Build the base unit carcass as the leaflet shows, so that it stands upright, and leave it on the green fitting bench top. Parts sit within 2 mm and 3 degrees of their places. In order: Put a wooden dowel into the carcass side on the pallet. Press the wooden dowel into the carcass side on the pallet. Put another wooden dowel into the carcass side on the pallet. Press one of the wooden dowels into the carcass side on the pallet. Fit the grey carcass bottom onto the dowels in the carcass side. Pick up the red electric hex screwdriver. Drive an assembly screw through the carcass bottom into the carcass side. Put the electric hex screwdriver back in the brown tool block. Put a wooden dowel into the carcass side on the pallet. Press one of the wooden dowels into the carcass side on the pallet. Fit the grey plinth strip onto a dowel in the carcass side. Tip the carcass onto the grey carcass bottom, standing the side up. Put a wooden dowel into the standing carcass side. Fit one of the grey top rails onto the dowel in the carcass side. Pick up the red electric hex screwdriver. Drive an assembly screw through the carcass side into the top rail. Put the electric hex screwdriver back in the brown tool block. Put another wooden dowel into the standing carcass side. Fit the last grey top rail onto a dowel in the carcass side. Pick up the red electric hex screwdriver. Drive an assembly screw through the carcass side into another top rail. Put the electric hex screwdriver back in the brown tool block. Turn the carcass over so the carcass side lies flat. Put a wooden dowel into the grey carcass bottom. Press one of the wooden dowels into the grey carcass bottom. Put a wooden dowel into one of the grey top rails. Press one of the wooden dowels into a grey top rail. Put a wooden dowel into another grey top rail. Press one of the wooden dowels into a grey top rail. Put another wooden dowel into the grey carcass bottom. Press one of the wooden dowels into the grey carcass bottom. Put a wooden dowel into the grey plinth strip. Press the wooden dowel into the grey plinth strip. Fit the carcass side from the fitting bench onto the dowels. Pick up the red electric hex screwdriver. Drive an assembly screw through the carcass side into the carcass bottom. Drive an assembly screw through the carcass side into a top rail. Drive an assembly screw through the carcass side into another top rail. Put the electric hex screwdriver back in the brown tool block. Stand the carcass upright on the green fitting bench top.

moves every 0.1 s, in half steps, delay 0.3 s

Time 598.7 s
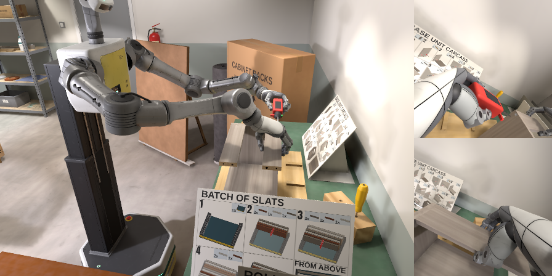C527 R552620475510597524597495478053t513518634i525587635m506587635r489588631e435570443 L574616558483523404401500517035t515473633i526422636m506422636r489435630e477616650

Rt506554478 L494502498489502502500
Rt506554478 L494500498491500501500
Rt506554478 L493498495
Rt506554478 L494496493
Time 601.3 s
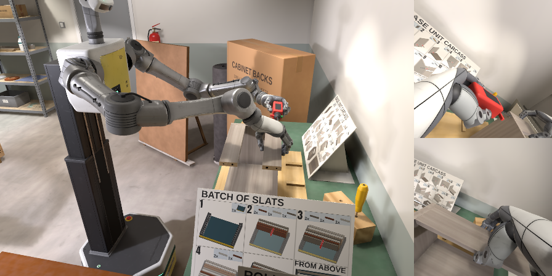C527 R552620475510597523597495478053t513517634i525586635m507587635r489587631e435570444 L573617554482512402402498518035t515473633i524421636m505423636r488435630e476619646

Rt505554478 Lt510450475m500521492r500498501
R499496514t505554478 Lt510450475i495534488r500496501
Rt505554478
Rt505554478i498467492 L490492487
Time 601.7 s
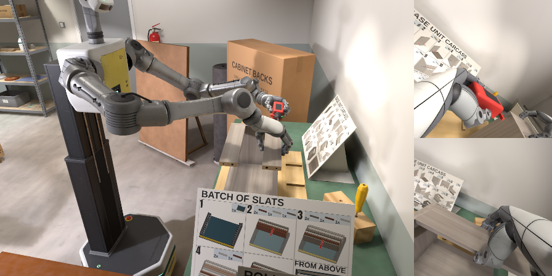C527 R552620475511597523597495478053t513517634i525586635m507587635r489587631e435570444 L573618554482512402402497517035t515473633i527421636m506422636r488434631e476618646

Rt505554478 Lt509451476i499537487r501499500
Rt505555478
Rt505555477 Lt509452476r501500500
Rt505555477
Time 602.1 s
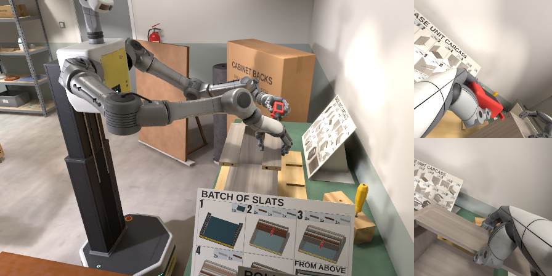C527 R552620475511597523597495477053t513517634i525586635m507587635r489587631e435570444 L573617554482512402402497517035t515472633i523420636m504422636r488434631e476618646

Rt505554477 L491494490t509452476r500501500
Rt505554477 Lt509452476r501500500
Rt505554477 Lt509452476r500499500
Rt505554477 Lt509452476r500498500
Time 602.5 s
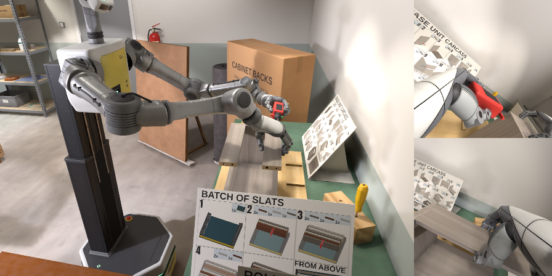C527 R552620475511597523597495478053t513517634i525586635m507587635r489587631e435570444 L573617554482512402402496517035t515472633i524420636m504422636r488434631e476618645

Rt505555478m500482496 Lt508452476r500499500
Rt505554478 Lt508452476r501501500
Rt505554477 Lt508452476r501502499
Rt505555477 Lt508452476r501501500
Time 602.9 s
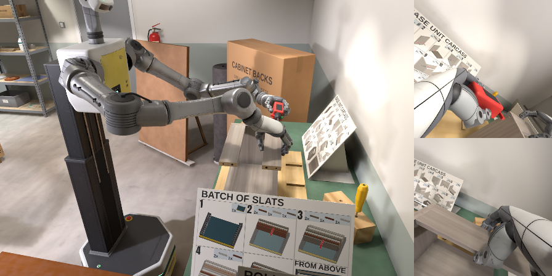C527 R552620475511597523597495477053t513517634i525586635m507587635r489587631e435570444 L573617554482512402402496517035t515472633i524420636m504422636r488433631e476618645

Rt505555477 Lt508452476r500499500
Rt505555477 Lt508452476
Rt505555477 Lt508452476
Rt505555477 L491492490t508452476r501500500
Rt505555477 Lt508452476r501501500
Rt505555477 Lt507452476
Rt505555477 Lt507452476r500499500
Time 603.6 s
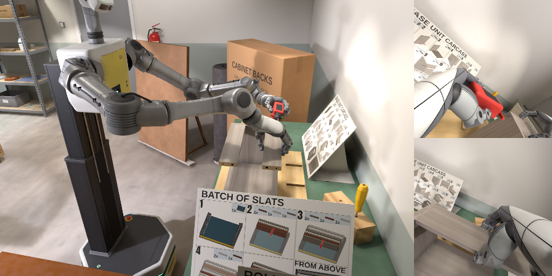C527 R552620475511597523597495477053t513517634i525586635m507586635r489587631e435570444 L573617554482512402402496517035t515472633i524420636m504422636r488434631e476618645

Rt505555477 L489494489t507452476r500498500
Rt505555477 Lt507452476
Rt505555477 Lt507452476r501501500
Rt505555477 Lt507452476r501503499
Rt505555477 Lt507452476m502521492
R499498513t505555477 L491492490499502497500t507452476r500499500
R498498510t505555477 L493492495502500511500t507452476
